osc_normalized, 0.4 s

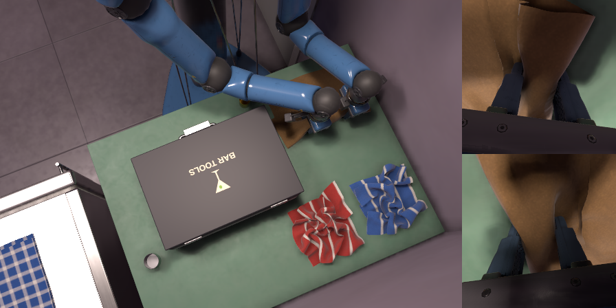R 393 173 29, -4 0 -100, -100 -2 4, 39. L 389 304 16, -3 0 -100, 100 0 -3, 38. Base. Camera 674 -210 1339, -21 8 -97, 37 93 0

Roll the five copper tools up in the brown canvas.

[-0.037, 0.000, -0.018, -0.001, 0.000, 0.006, -0.43, 0.000, 0.000, 0.000, 0.000, 0.000, 0.000, 0.26, 0.000, 0.000, 0.000]
